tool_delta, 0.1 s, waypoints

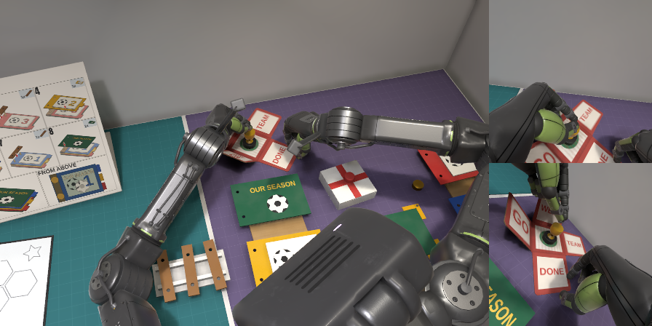R 122 857 696, -4 100 7, -51 -8 85, 11, tips 15 28 124, 16 65 125, 6 44 74, -10 40 66, -21 39 60. L 6 809 730, 64 67 37, 49 0 -87, 0, tips 15 -41 123, 17 -52 126, 7 -44 68, -10 -41 60, -21 -41 55. Base. Camera 885, 0 80 61, 100 0 0

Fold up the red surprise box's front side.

R500499499500500500499t500500500i500500500m501499499r500500500l499500500 L486499517t501496500i500504499m500500500r500500500l500500500 B500500500
